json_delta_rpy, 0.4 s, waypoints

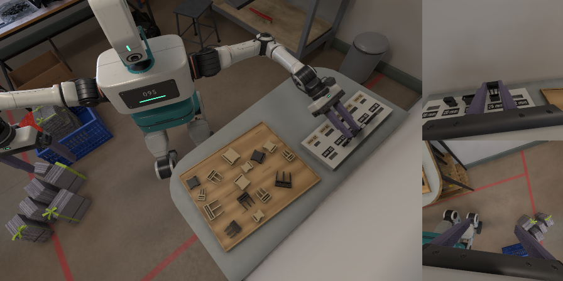R 330 -350 232, 0 0 -100, 0 -100 0, 128. L 434 671 106, 81 41 -42, 45 -89 -1, 32. Base. Camera 746 157 833, -50 2 -87, 23 97 -11

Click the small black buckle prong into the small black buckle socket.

{"right": {"position": {"x": -0.1, "y": 0.0, "z": 0.0}}, "left": {"position": {"x": 0.4, "y": 1.8, "z": -2.2}, "rotation": {"roll": 0.2, "pitch": -0.9, "yaw": -0.2}, "grip": 0.00}}
